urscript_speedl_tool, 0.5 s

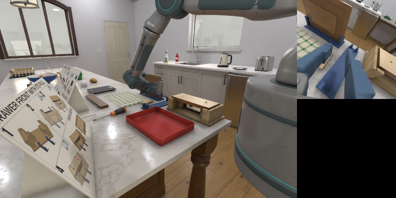R 35 275 936, 48 49 72, 84 -4 -54, 40. Base. Camera 374, -1 33 95, 100 2 0

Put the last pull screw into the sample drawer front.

speedl(in_tool([-0.041, -0.081, 0.020, 0.14, 0.05, -0.04]), a=5)
rq_move(143)
set_base([0.000, 0.000, 0.000])
